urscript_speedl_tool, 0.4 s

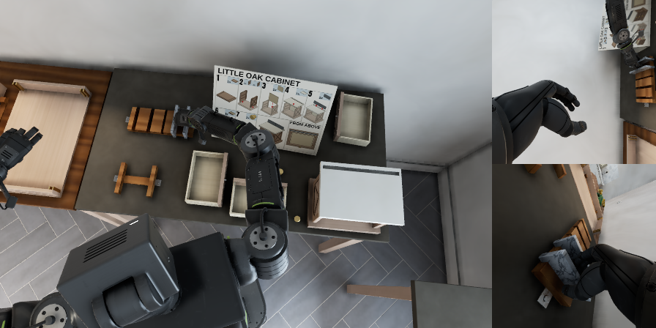R -224 1166 587, 4 91 42, -99 0 10, 25, tips 12 20 105, 20 58 106, 5 58 105, -8 34 55, -18 33 50. L -547 779 339, -21 71 67, -72 35 -60, 28, tips 13 -19 105, 20 -60 106, 5 -59 105, -8 -34 55, -18 -33 50. Base. Camera 2087, 1 94 33, 100 -1 0

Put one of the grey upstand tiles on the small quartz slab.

speedl(in_tool([0.000, 0.000, 0.000, 0.00, 0.00, 0.00]), a=5) # right
rq_move(219) # right
set_thumb([0.000, 0.020, -0.001]) # right
set_index([0.000, -0.022, 0.000]) # right
set_middle([0.000, -0.017, -0.001]) # right
set_ring([0.000, 0.000, 0.000]) # right
set_little([0.000, 0.000, 0.000]) # right
speedl(in_tool([0.000, 0.000, 0.000, 0.00, 0.00, 0.00]), a=5) # left
rq_move(170) # left
set_thumb([0.000, 0.000, 0.000]) # left
set_index([0.000, 0.000, 0.000]) # left
set_middle([0.000, 0.000, 0.000]) # left
set_ring([0.000, 0.000, 0.000]) # left
set_little([0.000, 0.000, 0.000]) # left
set_base([0.000, 0.000, 0.000])
